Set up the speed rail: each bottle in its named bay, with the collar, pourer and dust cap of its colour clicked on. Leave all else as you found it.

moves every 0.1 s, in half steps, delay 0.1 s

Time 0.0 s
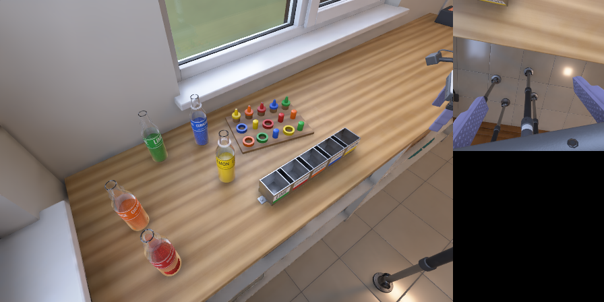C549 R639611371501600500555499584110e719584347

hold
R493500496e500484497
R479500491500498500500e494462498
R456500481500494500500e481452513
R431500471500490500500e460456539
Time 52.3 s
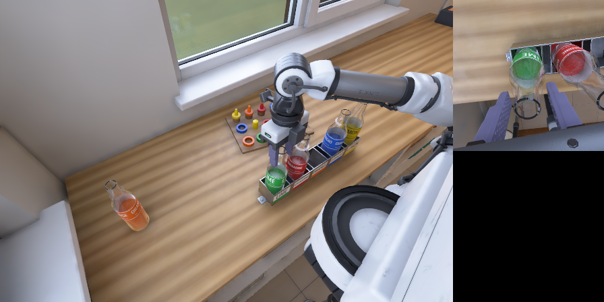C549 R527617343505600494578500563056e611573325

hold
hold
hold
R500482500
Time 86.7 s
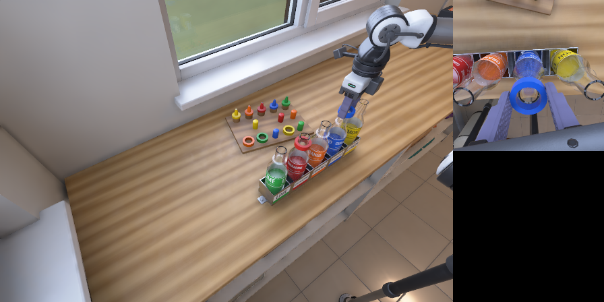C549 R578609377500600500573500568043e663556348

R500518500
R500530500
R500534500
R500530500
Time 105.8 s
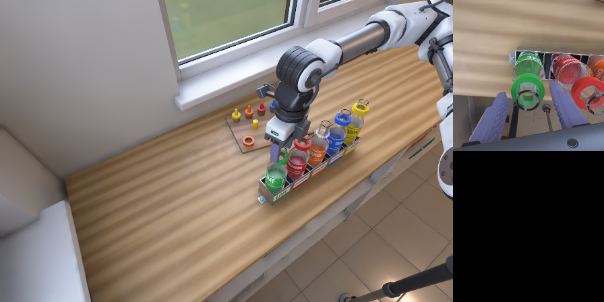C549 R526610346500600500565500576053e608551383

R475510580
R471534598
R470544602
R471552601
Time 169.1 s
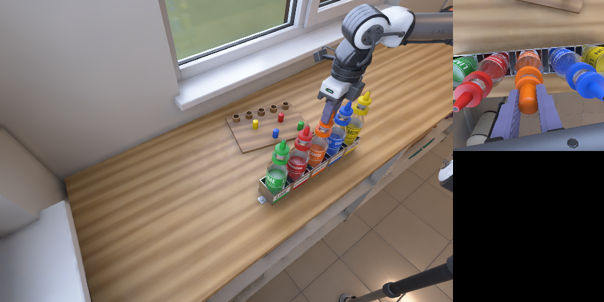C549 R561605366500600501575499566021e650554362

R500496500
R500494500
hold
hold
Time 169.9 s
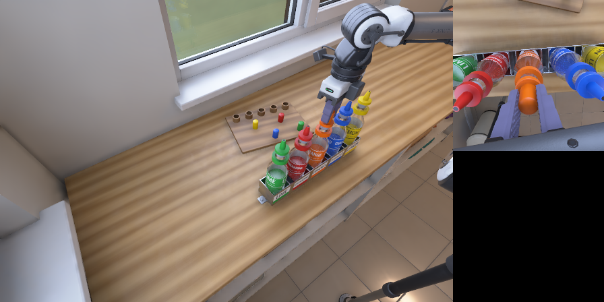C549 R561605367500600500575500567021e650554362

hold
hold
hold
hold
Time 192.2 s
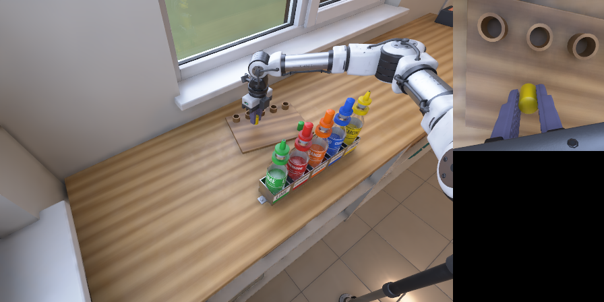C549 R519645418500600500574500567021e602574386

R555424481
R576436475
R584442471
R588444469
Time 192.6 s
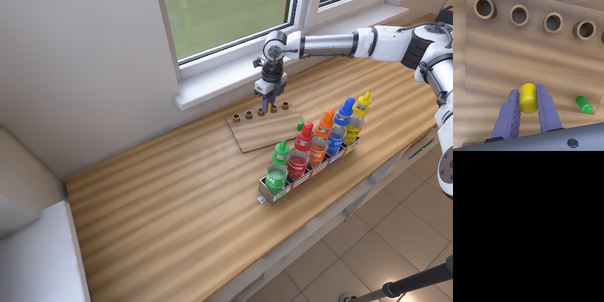C549 R533631413500600501574500567021e618565383

R588444469
R588444469e586476459
R588446469
R590446470
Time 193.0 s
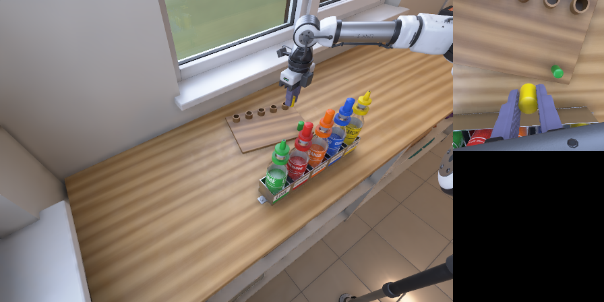C549 R551620406500600501574500567021e635560374

R590444470
R589444468
R588444469
R588446469
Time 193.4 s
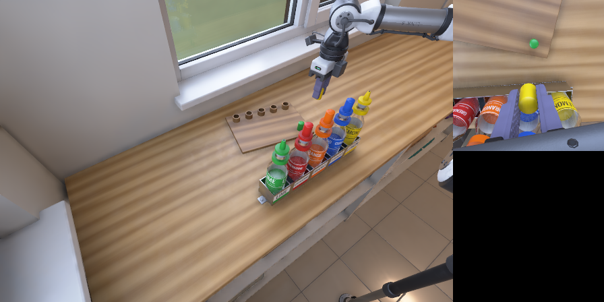C549 R570608400500600501574499567021e651554361

R588446469
R587446471
R580450473
R561462480
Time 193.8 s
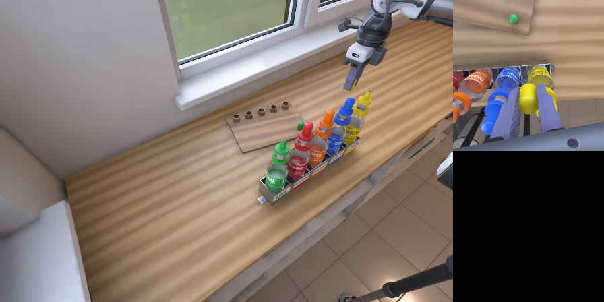C549 R587597393500600501574500567021e663551346

R540476486
R518490494
hold
R500500500
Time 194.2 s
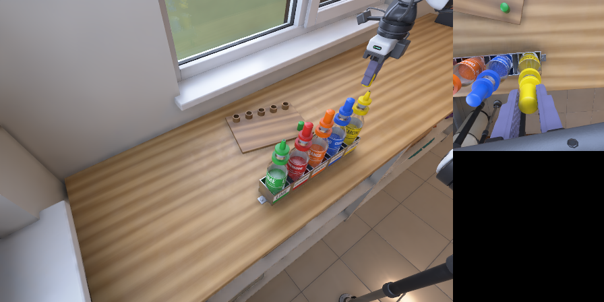C549 R593594391501600500574500567021e666551342

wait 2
R506504492
R513512485
R514522483
R509528489
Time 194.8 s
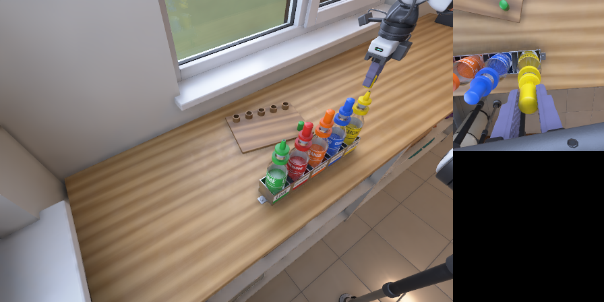C549 R594595389501600500574499567021e668552339

R504534495499500502500
R501536498
R498534499
R500530500
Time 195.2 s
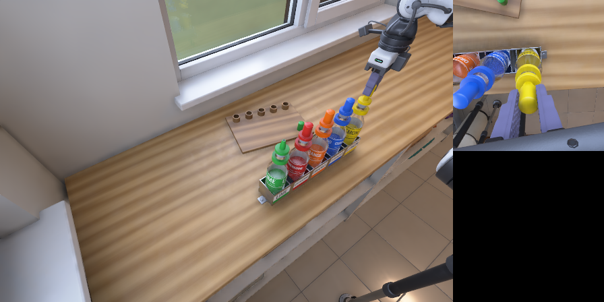C549 R595602388500600500574500567021e669556339

R500526500
R500526500
R500528500500500500500
R500526500
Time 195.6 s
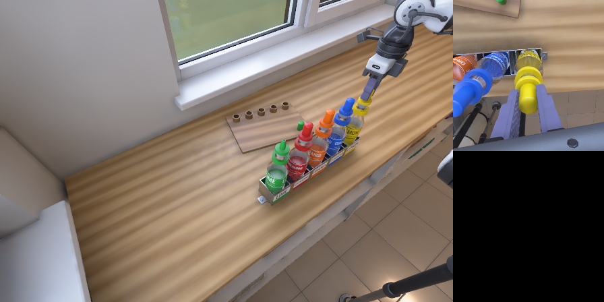C549 R595604388500600501574500567021e669557339

R500520500
R500512500
R500502500
R500494500
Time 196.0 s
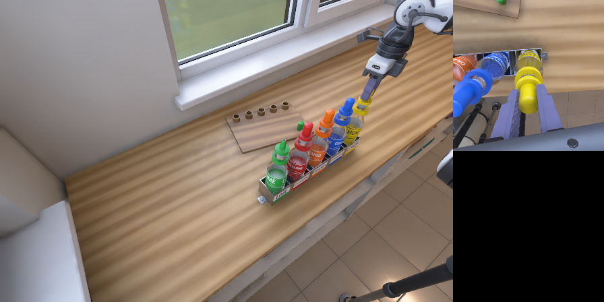C549 R595604388500600501574500567021e669557338

hold
hold
R500494500
hold
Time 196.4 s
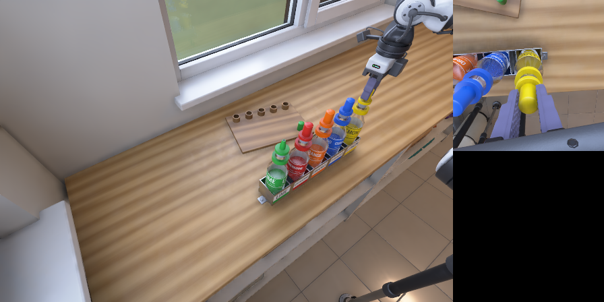C549 R595604388500600500574500567021e669557338

hold
R500500500
R500504500500500500511
R500504500
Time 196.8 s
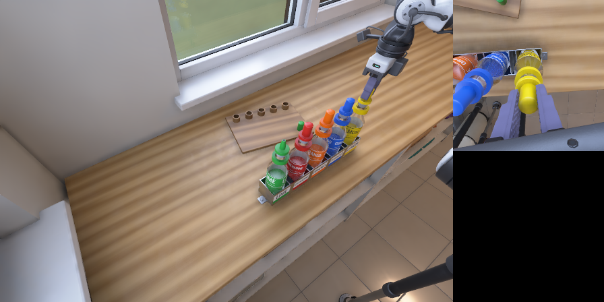C549 R595604388500600500574500567021e669557338

hold
hold
hold
hold
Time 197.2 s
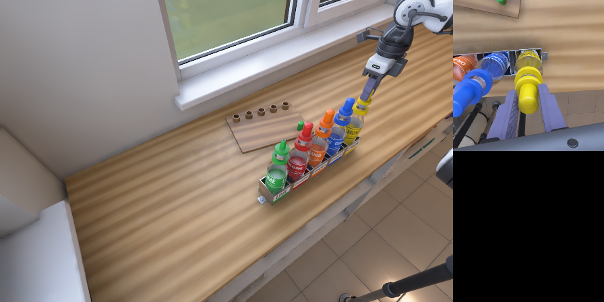C549 R595604388500600500574500567032e669557338

hold
hold
R500484500
R500468500
R495458503
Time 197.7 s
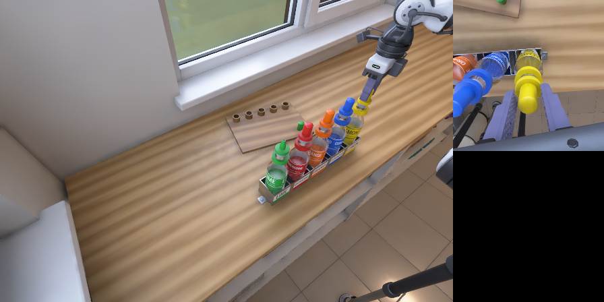C549 R595602388500600500574500567032e669555338

R488466508497500497500
R475502518494500495500
R463542529492500494500
R451572537489500491500
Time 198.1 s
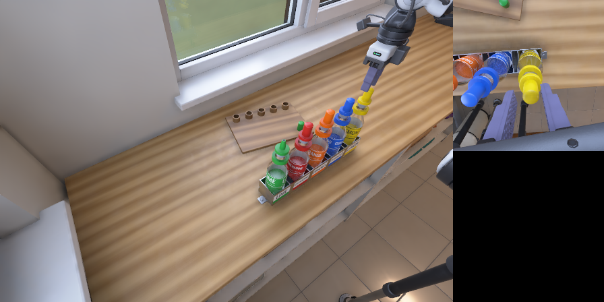C549 R592599391502600497574500567032e664553346

R444582542489500488500
R442586545489500488500
R440586544491500490500
R441586542489500491500
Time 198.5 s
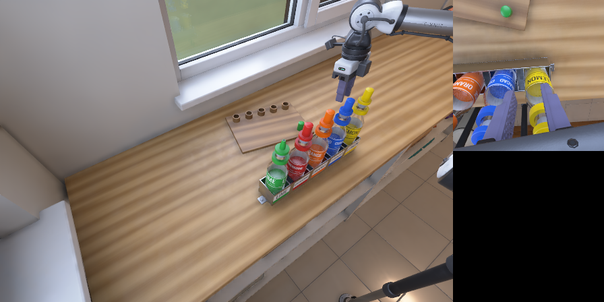C549 R580616400510599489575500567032e650559363

R443586544491500490500
R443584544491500490500
R445580541491500490500
R458562532492500494500
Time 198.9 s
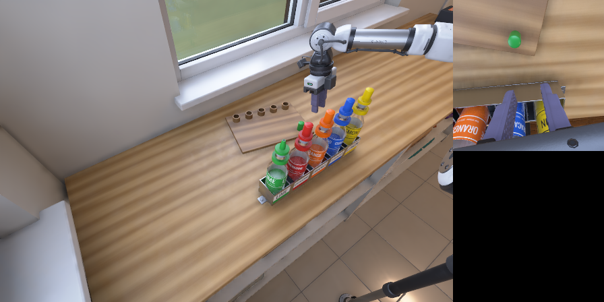C549 R568633409517597481575500567032e633567376

R474540522495500496500
R488518511
hold
hold
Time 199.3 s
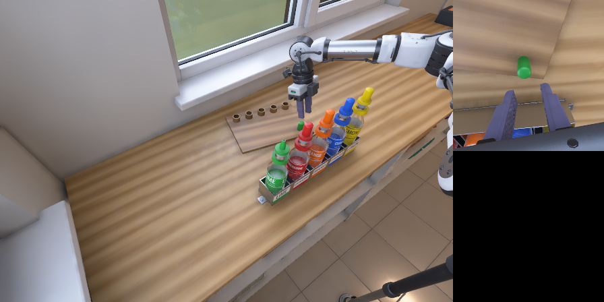C549 R563641413520595478575500567032e627570379

hold
hold
R498514499
R497530497
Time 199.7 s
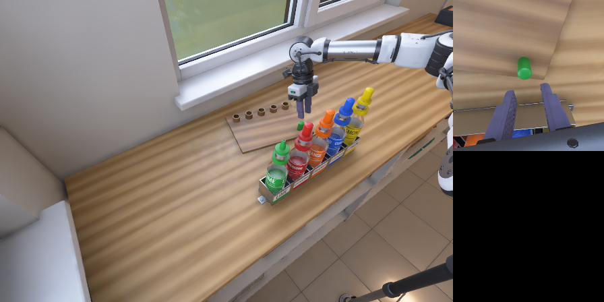C549 R563642413519596478575500567032e627571379

R497552497
R500564500
R501560498
R500542500500500500468
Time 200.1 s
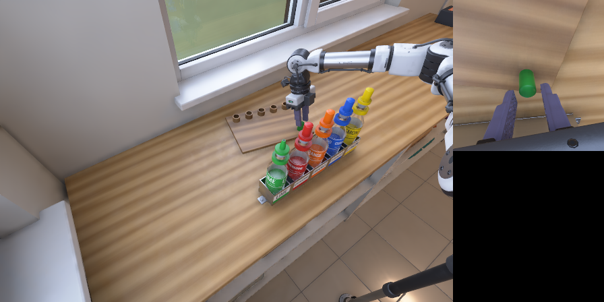C549 R563653413519596478575500566032e626577379

R498522499
R500510500
hold
hold
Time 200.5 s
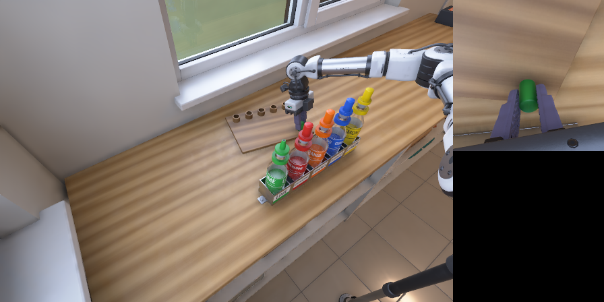C549 R563656413519596478575500566021e625578380

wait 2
R500484500
R500462500
R498430496
R493408489
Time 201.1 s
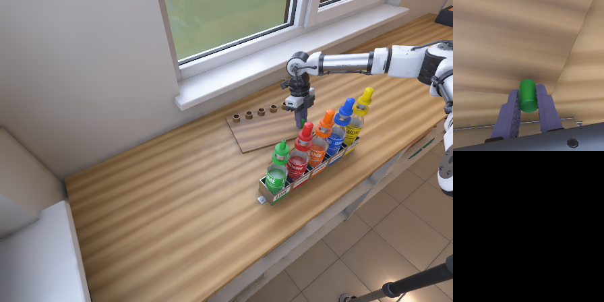C549 R563649412519596478575500567021e626574379

R480406465
R465418439
R455428423
R451432418
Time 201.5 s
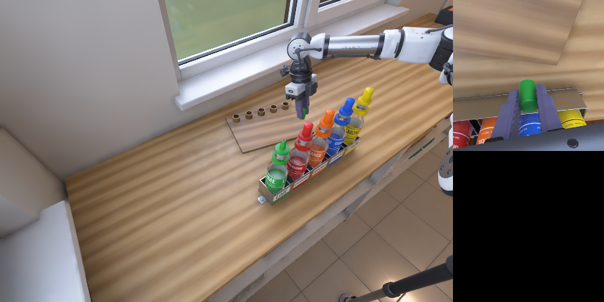C549 R557631402520596479575500567021e627565379

R448434415
R448434415
R448434415
R451434415
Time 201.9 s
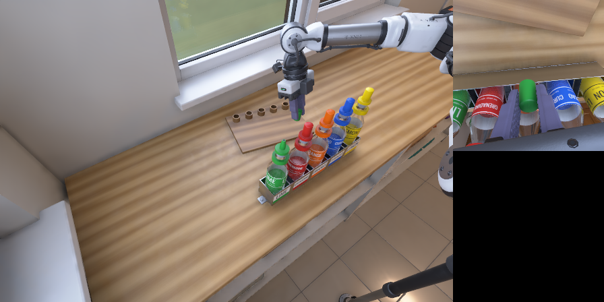C549 R546617384520596479574499567021e623558380

R451434415
R449434414
R448436415
R448438415e446458505
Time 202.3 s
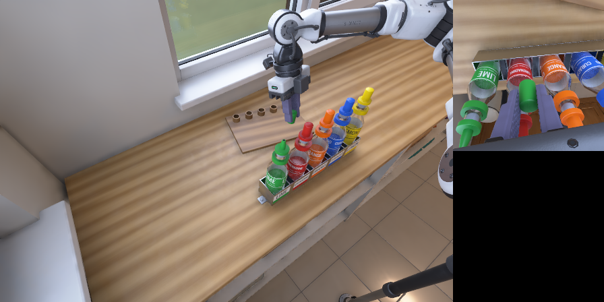C549 R536604367520596479574499567021e614550382

R448444412e443458502
R449452414e439464501
R460468433e452476502
R473484454e466486500
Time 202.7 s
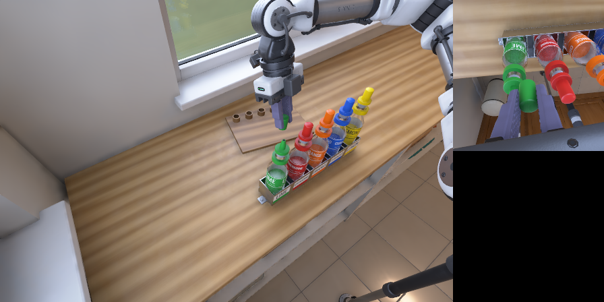C549 R526594350520596479574499567021e602543382

R487496479e484494500
hold
R500500500
hold
hold
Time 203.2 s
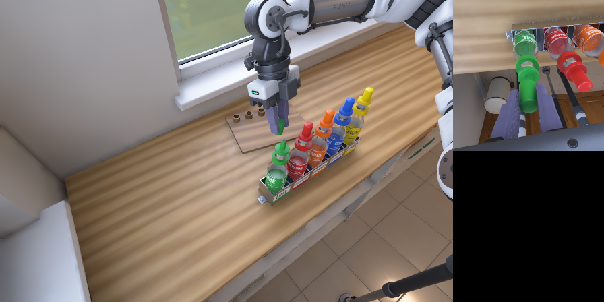C549 R524593347520596478574500567021e599542382

R508506491
R517512483
R518522481
R513530485
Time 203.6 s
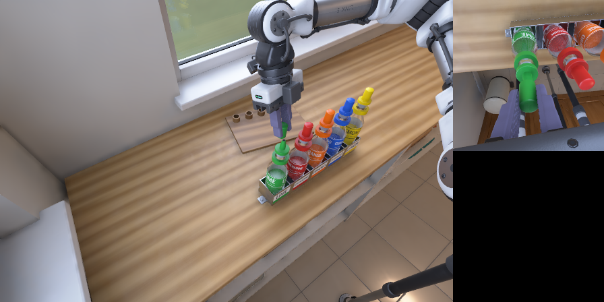C549 R527596344520596479574499567021e601543382

R506536492
R501536498
R500534500
R500532500
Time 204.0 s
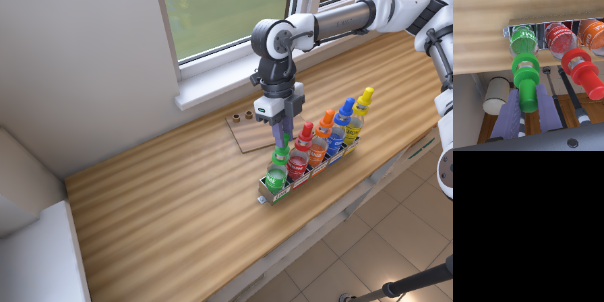C549 R527603343520596478574500567021e601546383

R500528500
R500532500
R500534500
hold
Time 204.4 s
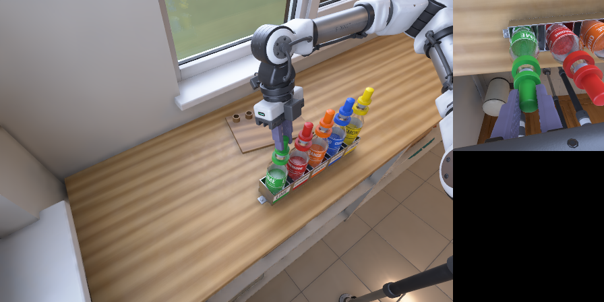C549 R527604343520596478574500567021e601547383

R502526501
R502518501
R500510500
R500502500
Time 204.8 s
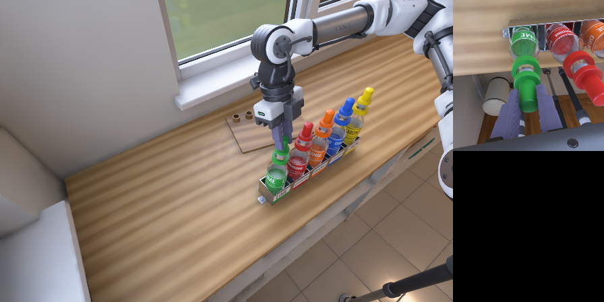C549 R527604343520596478574500567021e601547383

R500500500
Re503494500
hold
hold
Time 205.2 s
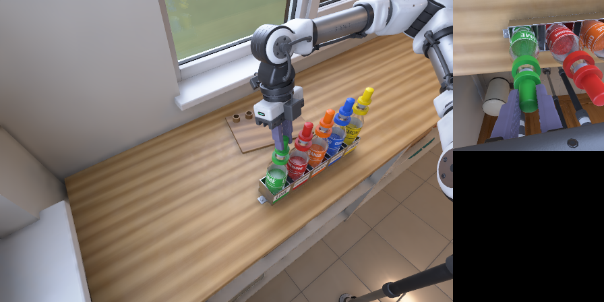C549 R527604343520596479574500567021e601546383

R500504500
R500506500500500500511
hold
hold
